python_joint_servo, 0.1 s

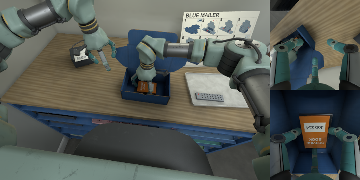R joints 85 10 -100 87 -123 95 82, 495 9 900, 0 0 -100, -85 53 0, 81, tips 0 -50 147, 43 24 147, -40 22 147. L joints 88 44 -76 107 -125 115 112, 491 191 1057, 5 -14 -99, 5 99 -14, 74, tips 0 46 146, 39 -23 146, -39 -22 146. Torso joints 406. Base. Head 7 55. Camera 99 11 1430, 57 7 -82, 13 -99 0
right.servo_j([1.484, 0.177, -1.743, 1.520, -2.150, 1.651, 1.422])
right.gripper.move(0.081)
right.move_thumb(0.000, -0.050, 0.147)
right.move_index(0.043, 0.024, 0.147)
right.move_middle(-0.040, 0.022, 0.147)
left.servo_j([1.544, 0.769, -1.326, 1.860, -2.176, 2.015, 1.954])
left.gripper.move(0.074)
left.move_thumb(0.000, 0.046, 0.146)
left.move_index(0.039, -0.023, 0.146)
left.move_middle(-0.039, -0.022, 0.146)
torso.move(0.406)
base.move(0.000, 0.000, 0.000)
head.move(0.128, 0.959)

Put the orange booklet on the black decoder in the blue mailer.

right.gripper.move(0.098)
right.move_thumb(0.000, -0.058, 0.147)
right.move_index(0.050, 0.028, 0.147)
right.move_middle(-0.049, 0.028, 0.146)
left.move_index(0.038, -0.023, 0.146)
head.move(0.130, 0.958)
